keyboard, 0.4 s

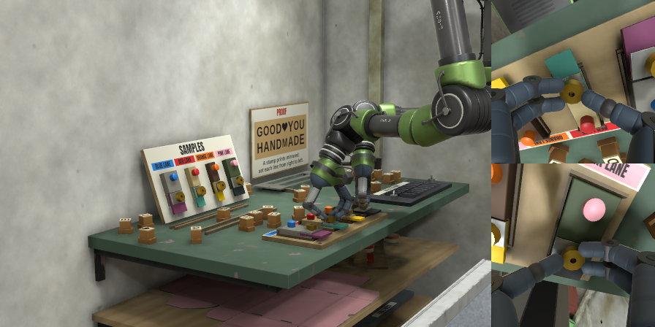R 300 401 1794, 1 100 6, 17 -6 98, 16, tips 0 -18 128, 12 14 130, -12 16 129. L 196 400 1647, 5 100 2, -88 5 -47, 16, tips 0 17 128, 12 -18 130, -12 -15 130. Base. Camera 435, 0 16 99, 100 1 0

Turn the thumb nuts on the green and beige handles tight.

R> s1 e36 x15 middle 0 -1 0 L> w1 e40 x15 index 0 1 -1
